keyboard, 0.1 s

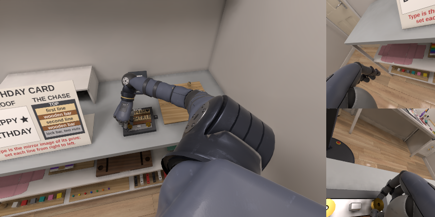R -164 620 437, 1 100 0, -33 0 -94, 10, tips 16 31 124, 16 65 125, 6 45 63, -10 43 56, -22 42 51. L -599 556 1, 0 100 0, 87 0 -49, 96, tips 15 12 123, 21 -106 124, 4 -106 125, -13 -107 122, -28 -104 102. Base. Head -60 48. Camera 655, 0 75 67, 100 0 0

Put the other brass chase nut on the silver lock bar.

R> w1 e11 x10
